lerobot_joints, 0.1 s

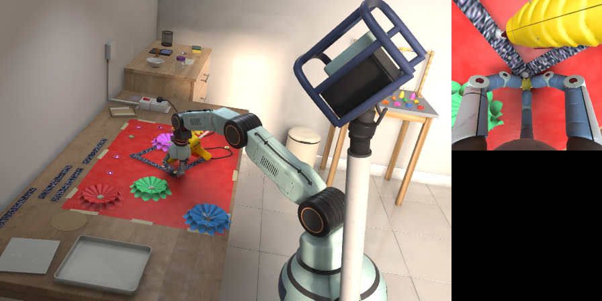R joints 42 58 47 7 61 135, 492 -478 766, 5 -8 -100, -100 -1 -5, 17, tips 0 -17 132, 15 8 132, -14 8 132. Torso joints 158. Base. Camera 222 1124 1722, 4 -89 -45, -99 -11 13
{"j1.pos": 42.2, "j2.pos": 57.8, "j3.pos": 47.4, "j4.pos": 6.9, "j5.pos": 61.1, "j6.pos": 135.4, "grip.pos": 12, "thumb_x.pos": 0.0, "thumb_y.pos": -17.2, "thumb_z.pos": 132.2, "index_x.pos": 14.7, "index_y.pos": 7.8, "index_z.pos": 132.3, "middle_x.pos": -14.1, "middle_y.pos": 8.3, "middle_z.pos": 131.7, "t1.pos": 157.7, "forward.pos": 0.0, "left.pos": 0.0, "turn_left.pos": 0.0}

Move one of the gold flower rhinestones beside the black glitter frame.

{"j1.pos": 42.2, "j2.pos": 58.2, "j3.pos": 46.8, "j4.pos": 6.8, "j5.pos": 61.7, "j6.pos": 135.4, "grip.pos": 10, "thumb_x.pos": 0.0, "thumb_y.pos": -15.6, "thumb_z.pos": 131.2, "index_x.pos": 13.0, "index_y.pos": 7.4, "index_z.pos": 130.7, "middle_x.pos": -12.5, "middle_y.pos": 7.2, "middle_z.pos": 130.5, "t1.pos": 157.7, "forward.pos": 0.0, "left.pos": -0.1, "turn_left.pos": 0.0}
